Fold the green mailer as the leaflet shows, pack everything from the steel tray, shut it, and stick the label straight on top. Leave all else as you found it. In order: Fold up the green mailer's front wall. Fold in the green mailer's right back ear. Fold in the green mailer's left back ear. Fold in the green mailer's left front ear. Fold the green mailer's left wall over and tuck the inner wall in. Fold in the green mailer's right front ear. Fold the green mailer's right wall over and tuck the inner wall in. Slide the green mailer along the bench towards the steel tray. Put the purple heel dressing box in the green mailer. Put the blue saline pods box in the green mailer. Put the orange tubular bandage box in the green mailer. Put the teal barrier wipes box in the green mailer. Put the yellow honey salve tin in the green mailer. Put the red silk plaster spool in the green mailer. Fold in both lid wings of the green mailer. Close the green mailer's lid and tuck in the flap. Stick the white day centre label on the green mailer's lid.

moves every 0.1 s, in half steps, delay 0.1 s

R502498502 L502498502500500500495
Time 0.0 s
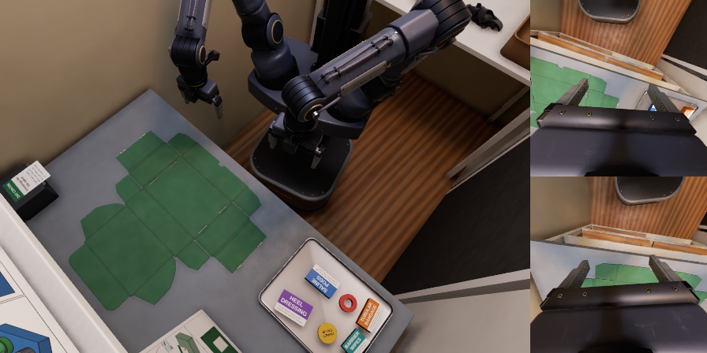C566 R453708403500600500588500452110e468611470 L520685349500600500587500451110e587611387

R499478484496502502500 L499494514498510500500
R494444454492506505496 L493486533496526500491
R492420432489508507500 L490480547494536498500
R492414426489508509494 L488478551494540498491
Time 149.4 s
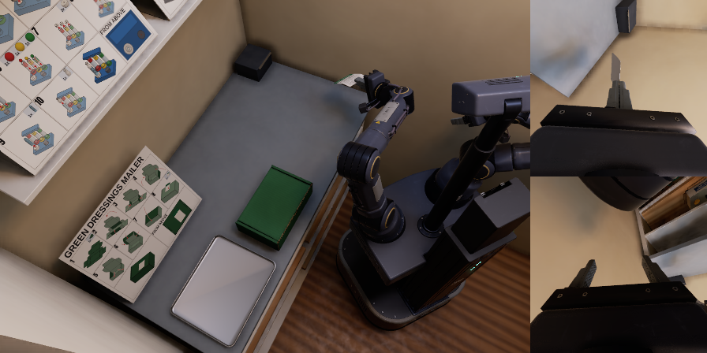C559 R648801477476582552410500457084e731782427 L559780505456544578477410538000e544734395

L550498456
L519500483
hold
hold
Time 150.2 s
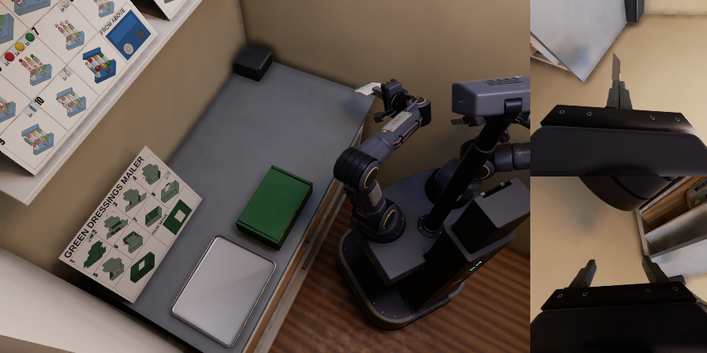C559 R648801477476582552410500457084e731782427 L572780494462547580478412542000e542734392

hold
L498500500
hold
hold
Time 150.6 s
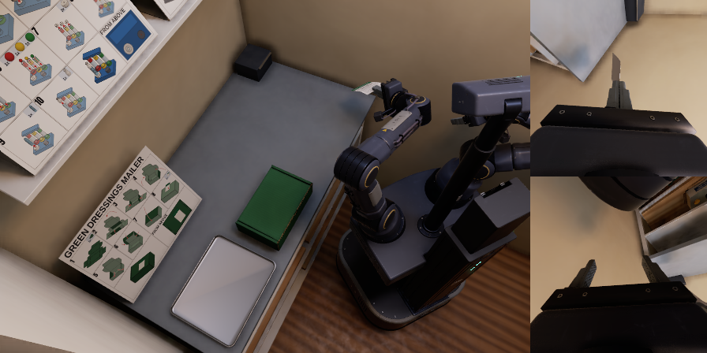C559 R648801477476582552410500457084e731782427 L573780495462548580478412542000e543734392

B499502503
B496509512
B491519526
B485529541
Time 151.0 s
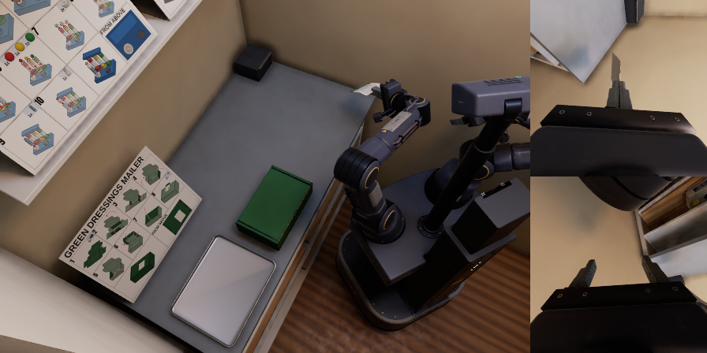C559 R647801477475582551410500456084e730782427 L572780494462548579478412542000e542734390

L495498495500502498500 B480537553
B476544563
B473550570
B471553575
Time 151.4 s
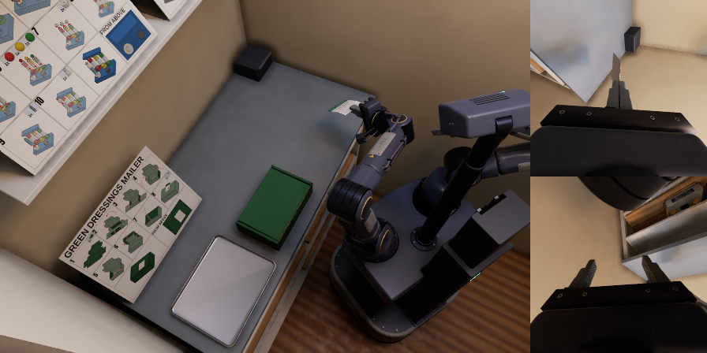C559 R629801468469582548416500445084e716782430 L552780476453548574472412539000e535734365

B469555579
B470553577
B472550572
B476546566
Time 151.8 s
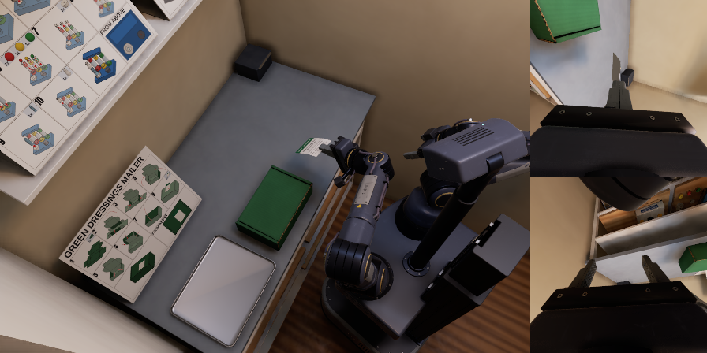C559 R598801445458582539432500426084e695782430 L522780434436548561463412531000e532734327

B479540556
B484532545
B488523533
B494512518
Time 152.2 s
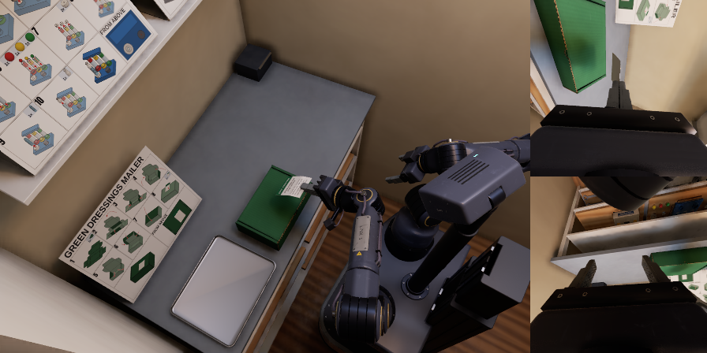C559 R583801428453582532444500417084e679782427 L509780405428548550459412525000e536734298

hold
hold
hold
hold
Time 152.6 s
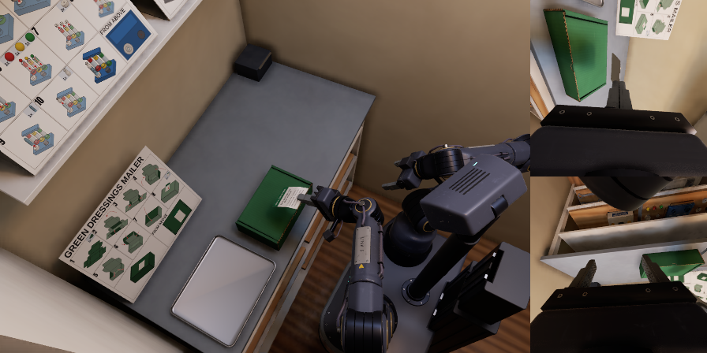C559 R579801422451582530448500414084e676782427 L506780396426548547458412523000e537734293

hold
R459502501485514493490 L479528515505500507500
R420504503472526487480 L460558530509500516500
R400506503465532482500 L447574536509500520500
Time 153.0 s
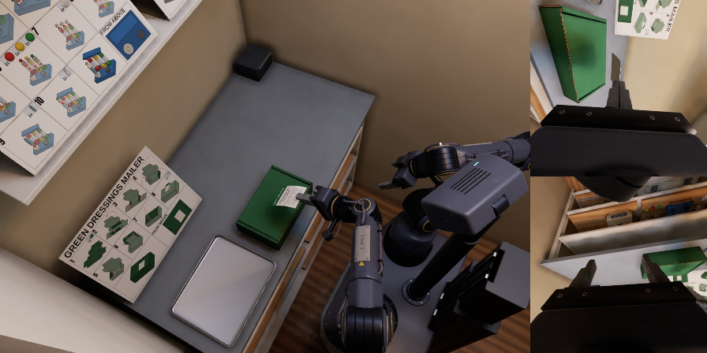C559 R576801422453584528445498416084e674777426 L505782397425546547460411522000e537734295

R400506503464534484471 L451572538511502520500
R400506503464534484500 L453572539511502518500
R400506503464534484490 L456568535511502518500
R398504501462534483500 L472544522
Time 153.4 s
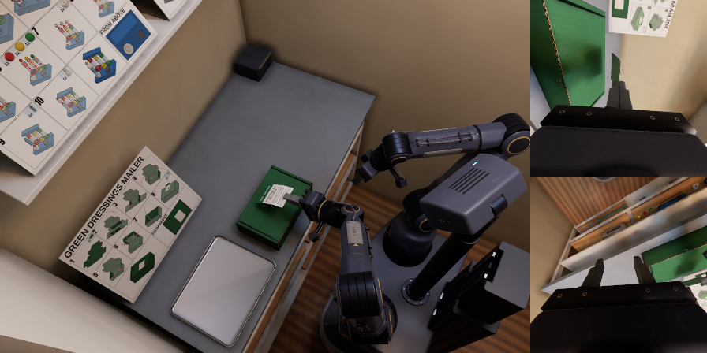C559 R556802423470594515426487434054e651750422 L495797405420532550472405515000e536732313

R401502499464534486490 L491516507
R401500499464534486500
R401500499464532486490
R399500499464532484500
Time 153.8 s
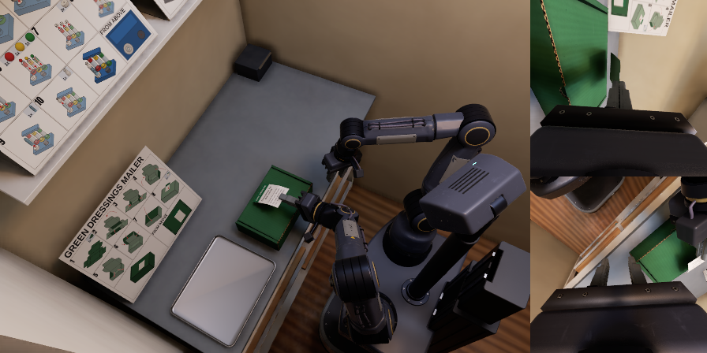C559 R532803424485599491409483462027e622737422 L491803408418526552477403513000e535733322

R403502500466532484490
R403504500466534486500
R405510498466532486500
R431534498475522490500
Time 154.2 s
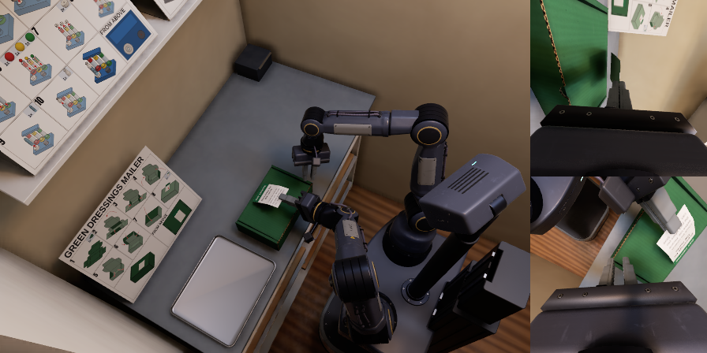C559 R514804424492596472402487485014e594736424 L491803408418526552477404513000e535733321

R462560500487512496500 L502498498
R488562498494506499500e471510503
R498552498498502502497
R500542498
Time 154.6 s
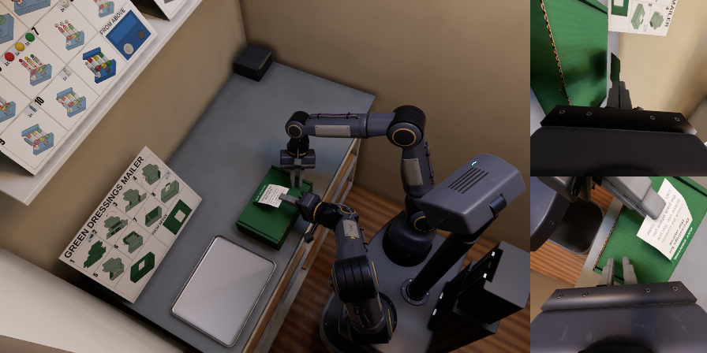C559 R504814424493592461400492497014e581740426 L491803408418526552477404513000e535733321

R502530500
R502516498
R502516498
hold
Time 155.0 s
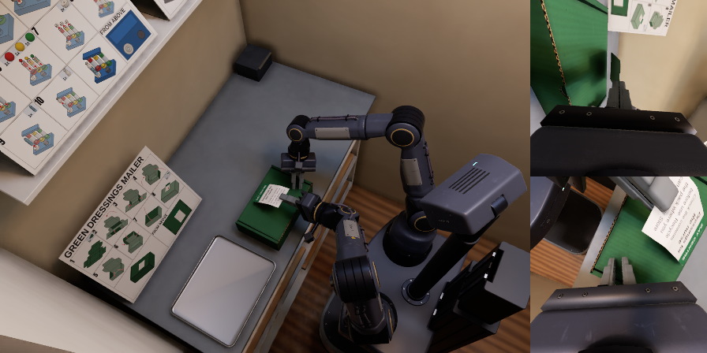C559 R504819424492592461400491497011e579740427 L491803408418526552477403513000e535733321

hold
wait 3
L501518496
L503536492
L507542493
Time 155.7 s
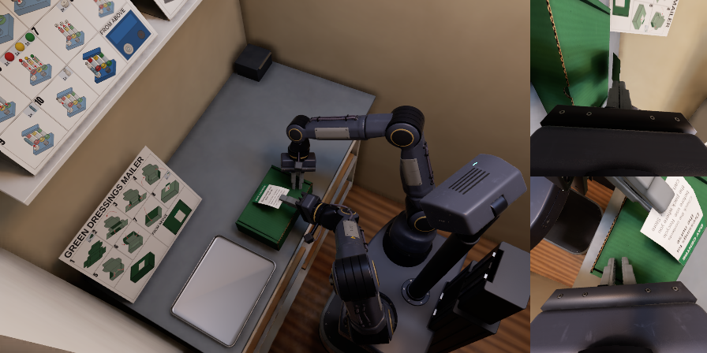C559 R504819424493592461400491497012e579740427 L491805408418526552477404513000e535733322

L511538494
L509532493
L509528493
L507522495
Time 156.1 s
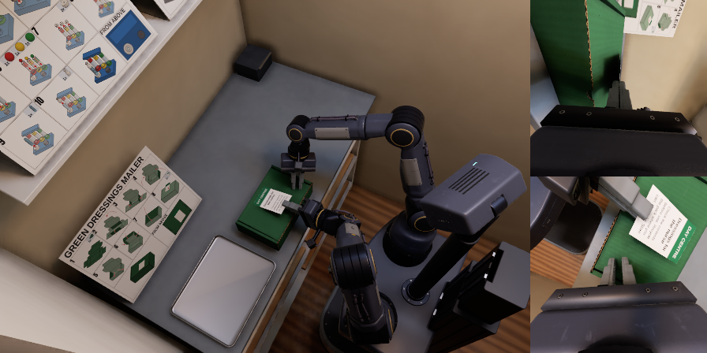C559 R504819424493592461400491497012e579740427 L493812407418526552477403513000e535735329

L505516497500500500513
L502508498
hold
hold
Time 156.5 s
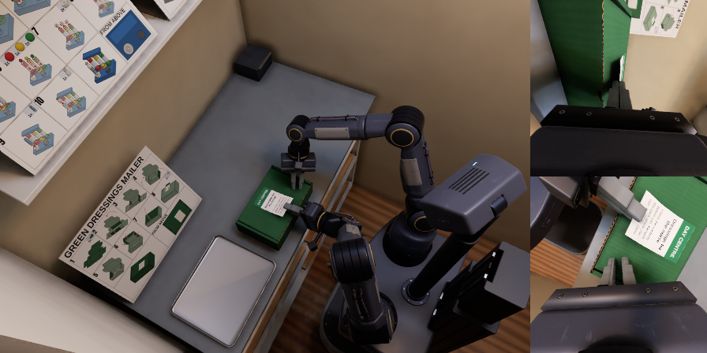C559 R504819424493592461400491497012e579740427 L494816406418526552477403513000e535736333

hold
hold
L505500497
L518500489
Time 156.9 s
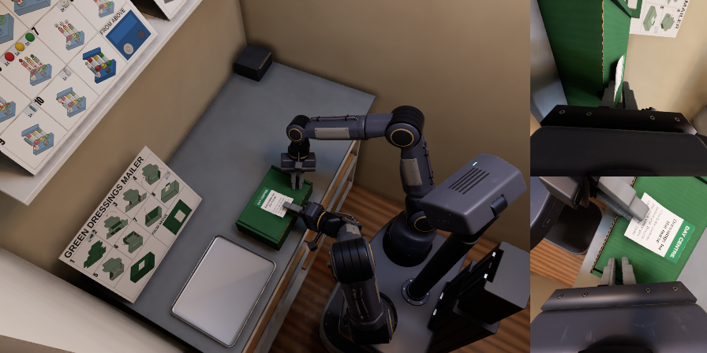C559 R504819424493592461400491497012e579740427 L494816406418526552477403513013e535736333

L532496481498500498497
L527482482492500488500
L505468495488498478495
L471470517484500473500
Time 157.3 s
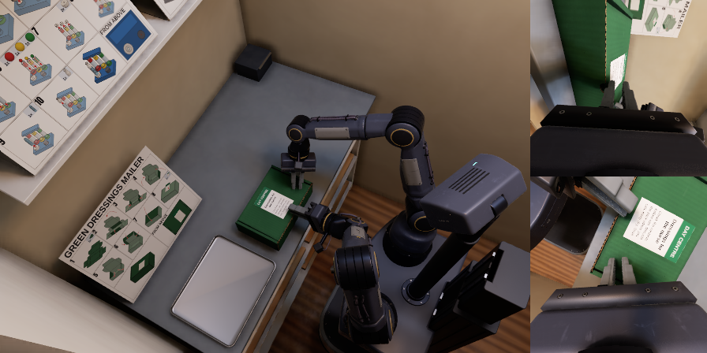C559 R504819424493592461400491497011e579740427 L498815403419530551475404515013e536734328

L439484536484500473500
L417496547484500475500
L410502550485500479494
L413510548487500482500
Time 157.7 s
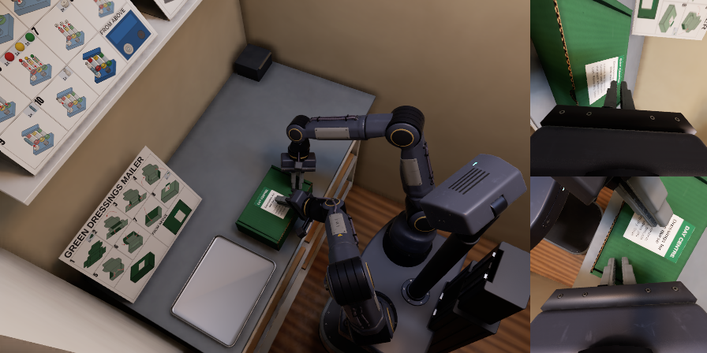C559 R504819424493592461400491497012e579740427 L485811411427552545455415526000e532734321

L426518542489500484500
L453528527493500491500
L480534511
L509524493500500500500
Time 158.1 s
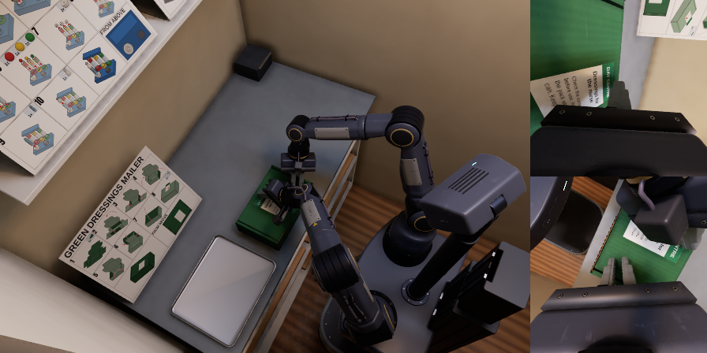C559 R504819424493592461400491497012e579740426 L472815418433562541447421532000e526737329

L532510481
L545506473
L547506472
L547506472
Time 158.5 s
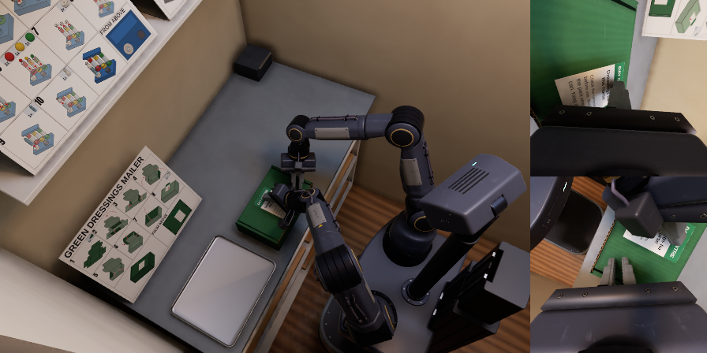C559 R504819424493592461400491497012e579740427 L478817415432561541448421531000e527737328

L547506472
L549506472
L547506472
L547506472
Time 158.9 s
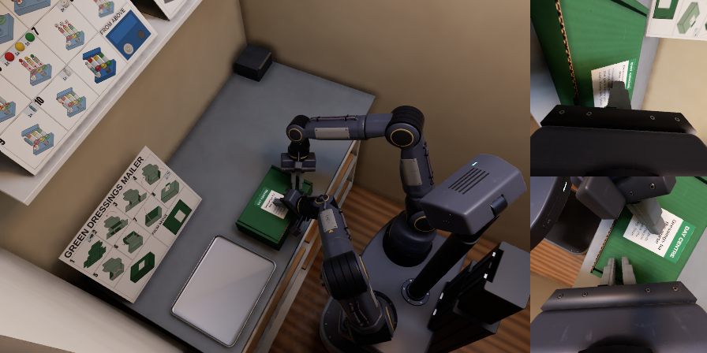C559 R504819424493592461400491497012e579740427 L486818411432561542448420531000e530735324

R500508500 L547500472498500498525
R500472498 L545474473
R502432498502500500516 L543440475498500500539
R521404506 L550420470
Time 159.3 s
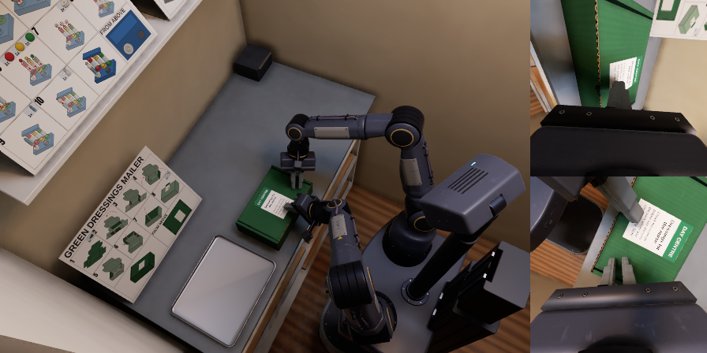C559 R503816424493592461400491497011e580740426 L495815405433562541447421532007e533734318

R546408518500500500539 L561420466500500500537
R564422527500500500500 L567424463
R570436530 L563432462
R545464520 L541458476
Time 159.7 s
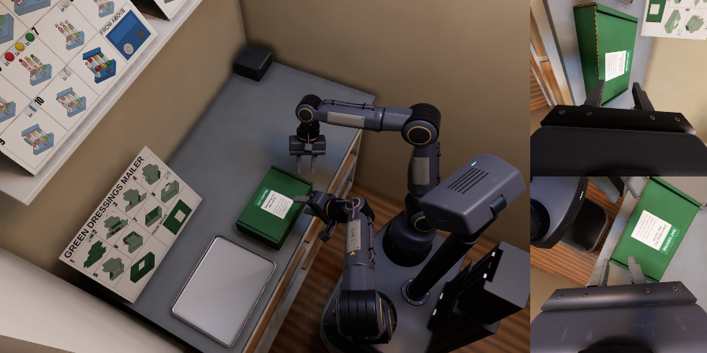C559 R513798428493592461400491497041e590737425 L508798398433562541448421532051e536733303

R517488507
L500500498
R500500498
hold
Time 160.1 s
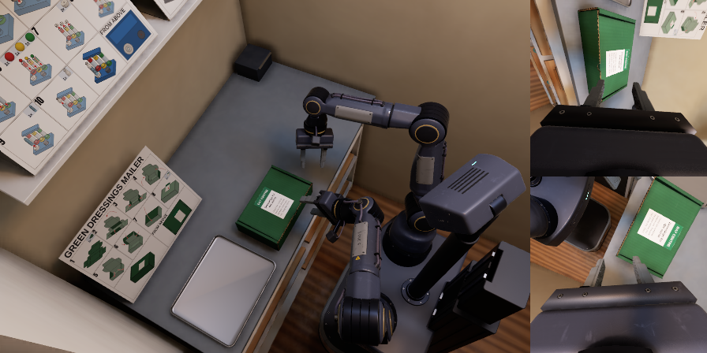C559 R517795430493592461400491497050e595736425 L511795396433562541447421532051e537733299

hold
R503500496
L504500499
hold
hold
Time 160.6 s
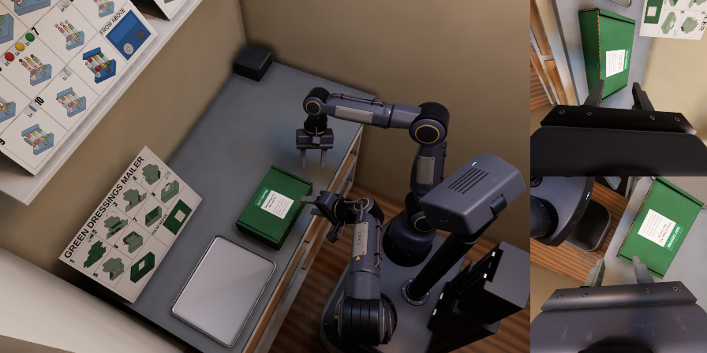C559 R517795430493592461400491497050e595736425 L511795396433562541447421532051e537733299

L500498498
hold
hold
hold
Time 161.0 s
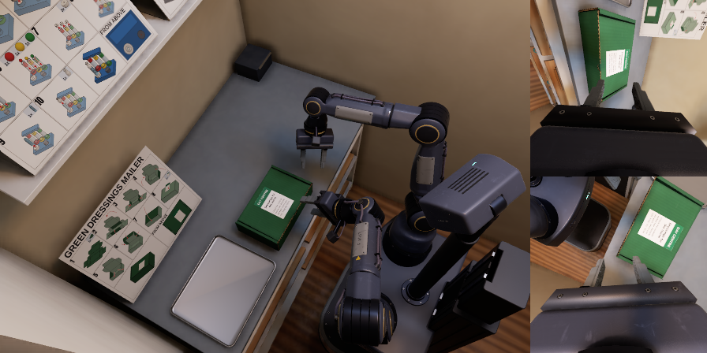C559 R517795430493592461400491497050e595736425 L511795396433562541447421532051e537733299

hold
hold
hold
hold
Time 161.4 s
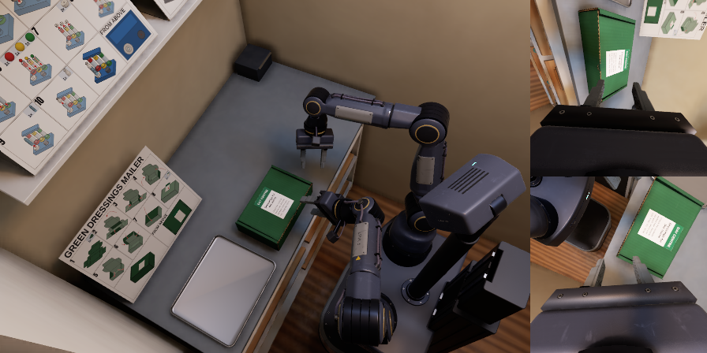C559 R517795430493592461400491497050e595736425 L511795396433562541447421532051e537733299

done
